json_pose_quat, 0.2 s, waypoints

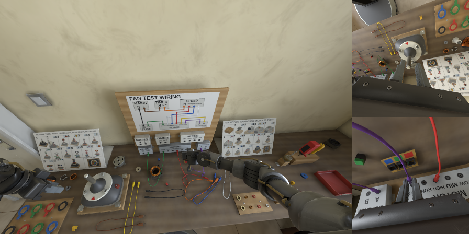R 600 -129 69, 60 1 -80, -2 100 0, 10. L 326 449 352, 17 -10 -98, 47 88 0, 28. Base. Camera 134 -6 865, 74 -6 -67, -7 -100 0
{"right": {"position": [0.600, -0.129, 0.069], "rotation": [0.315, -0.008, 0.949, 0.004], "gripper": 0.010}, "left": {"position": [0.326, 0.449, 0.352], "rotation": [0.097, 0.243, 0.965, -0.027], "gripper": 0.028}, "base": [0.000, 0.000, 0.000]}

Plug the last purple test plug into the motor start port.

{"right": {"position": [0.609, -0.129, 0.067], "gripper": 0.000}}
